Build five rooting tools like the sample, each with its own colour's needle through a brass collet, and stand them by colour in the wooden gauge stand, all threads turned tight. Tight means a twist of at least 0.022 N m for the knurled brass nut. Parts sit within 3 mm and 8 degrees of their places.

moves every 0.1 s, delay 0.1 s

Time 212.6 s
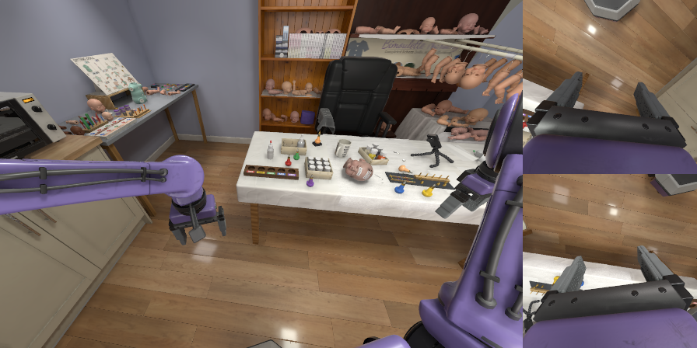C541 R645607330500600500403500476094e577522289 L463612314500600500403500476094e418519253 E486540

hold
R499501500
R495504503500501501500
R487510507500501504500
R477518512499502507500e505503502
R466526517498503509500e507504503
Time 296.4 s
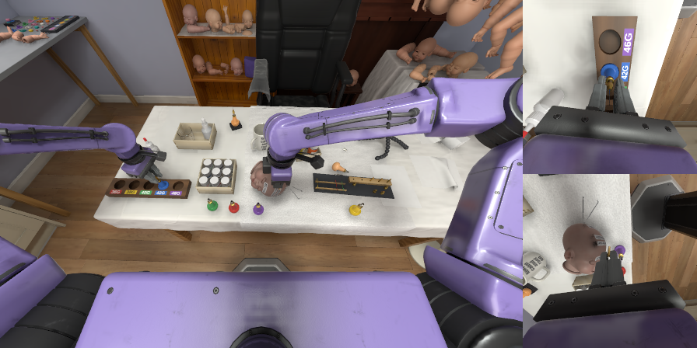C559 R508621312502600500499500400004e584537296 L402645334500600500500500400018e392532274 E500558

R459508488 L500499500500432500500
R476512493 L500500500500436500500
R490510498 L501500500500456500500
L501500500500478500500
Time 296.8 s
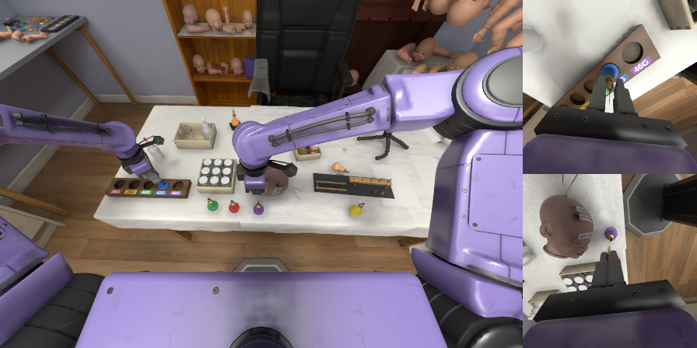C559 R497624309501600500499500400004e574537299 L402645334500600500569500428018e402527278 E500558

hold
R499500499
hold
hold
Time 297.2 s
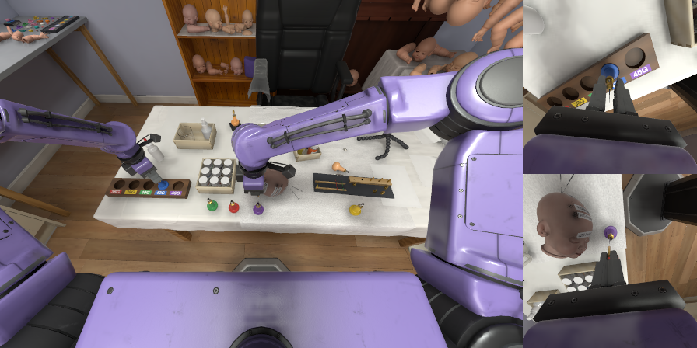C559 R497625309501600500499500400004e574537299 L402645334500600500573500432018e403526279 E500558

hold
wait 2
R501500499
hold
hold
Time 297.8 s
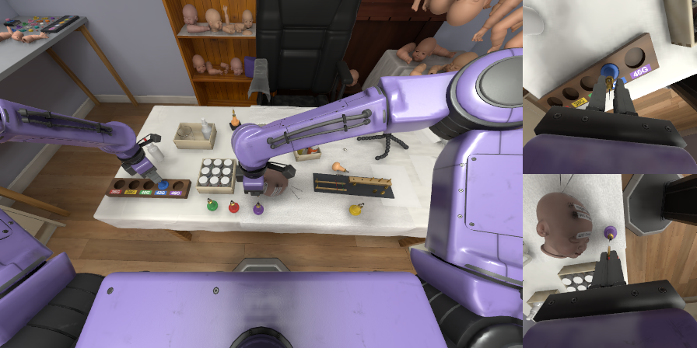C559 R497625309501600500499500400004e574537299 L402645334500600500573500432018e403526279 E500558

hold
hold
R499500501
R499501502
R499501501
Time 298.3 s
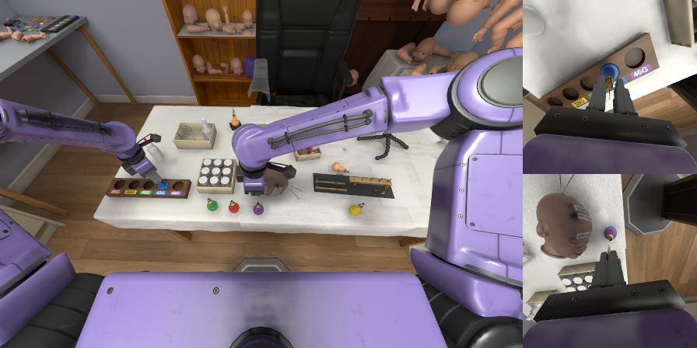C559 R497625309500600500499500400004e574537299 L402645334500600500573500432018e403526279 E500558

hold
hold
R499500501
hold
hold
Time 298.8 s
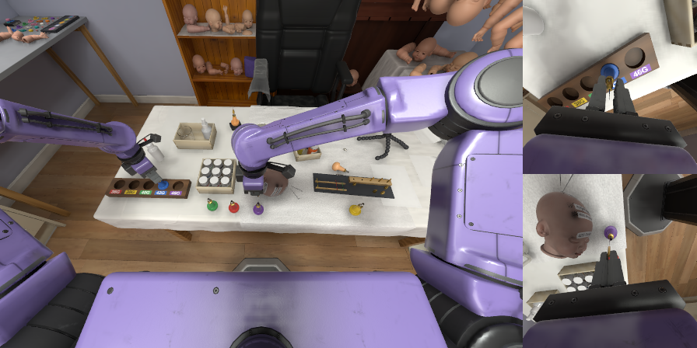C559 R497625309500600500499500400004e573538299 L402645334500600500573500432018e403526279 E500558

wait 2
R500500500
R500501500
R500504500
R500507500
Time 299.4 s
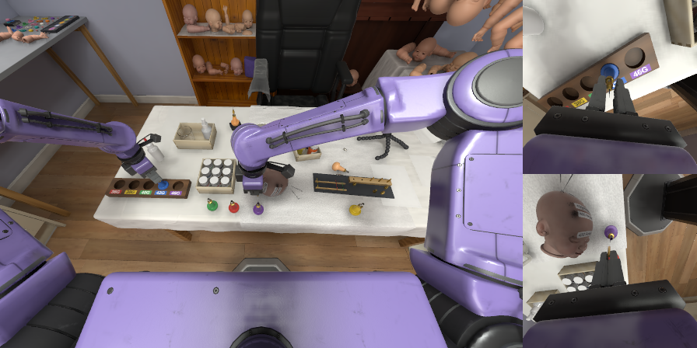C559 R497625310500600500499500400004e573538299 L402645334500600500573500432018e403526279 E500558

R500511499
R500514498
R499518497
R500521497e496511506
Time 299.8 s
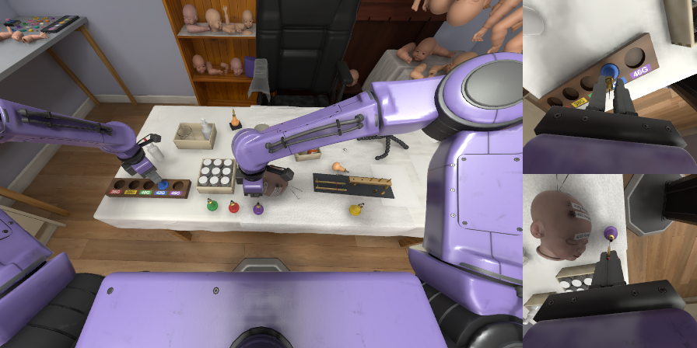C559 R497630309501600500499500400004e572539300 L402645334500600500573500432018e403526279 E500558

R500520498e497511506
R500516499e498509505
R500510499 L500499500
hold
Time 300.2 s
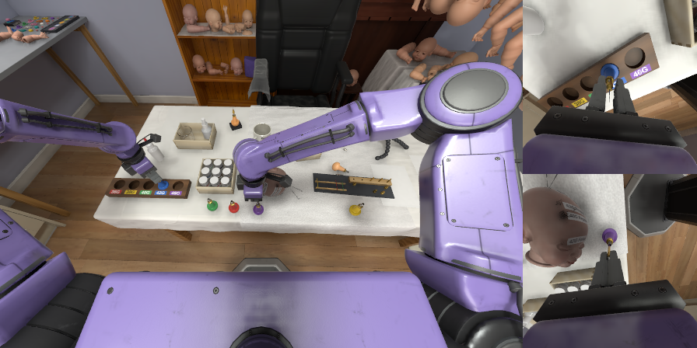C559 R496636309501600500499500400004e570543302 L402645334500600500573500432018e403526279 E500558

hold
hold
R501500500
R501501499
